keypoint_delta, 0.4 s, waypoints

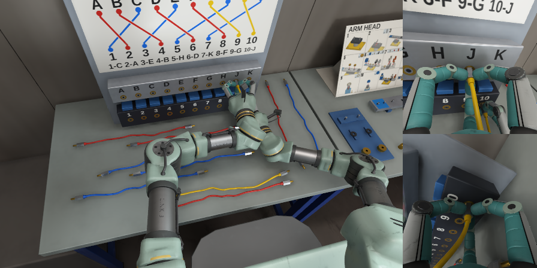R 195 780 689, -35 6 93, -8 99 -10, 9, tips 0 -15 131, 10 5 131, -11 6 132. L 147 653 673, -9 6 99, 81 -58 11, 9, tips 0 13 132, 11 -6 132, -11 -6 132. Base. Camera 1698, 3 82 57, 100 -3 0

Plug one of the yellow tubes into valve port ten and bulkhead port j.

R499499503501490501500509499t500494500i505503500m496503500 L500499499507494502493505500t500505499i505498500m495497500 B500500500
